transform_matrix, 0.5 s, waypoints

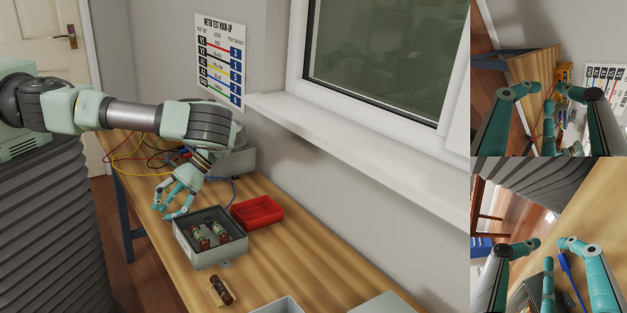R 205 -379 798, -62 40 -68, 56 -37 -74, 31, tips 0 -23 147, 21 12 147, -21 12 146. L 566 301 880, 71 -56 -42, 57 11 82, 28, tips 0 22 146, 19 -11 146, -19 -11 147. Base. Camera -488 -932 1397, 81 39 -45, 43 -90 0
right matrix: 0.548 0.564 -0.618 0.205 0.837 -0.374 0.400 -0.379 -0.005 -0.736 -0.677 0.798; gripper: 0.031; thumb: 0.000 -0.023 0.147; index: 0.021 0.012 0.147; middle: -0.021 0.012 0.146
left matrix: 0.413 0.568 0.712 0.566 0.818 0.112 -0.564 0.301 -0.400 0.816 -0.418 0.880; gripper: 0.028; thumb: 0.000 0.022 0.146; index: 0.019 -0.011 0.146; middle: -0.019 -0.011 0.147
base: 0.000 0.000 0.000

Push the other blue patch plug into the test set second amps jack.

right matrix: 0.541 0.569 -0.619 0.213 0.841 -0.370 0.395 -0.391 -0.004 -0.734 -0.679 0.779; index: 0.021 0.012 0.146; middle: -0.020 0.012 0.146
left matrix: 0.411 0.571 0.710 0.566 0.816 0.116 -0.566 0.301 -0.406 0.812 -0.419 0.880; thumb: 0.000 0.022 0.147; middle: -0.019 -0.010 0.147
base: 0.001 0.001 0.000
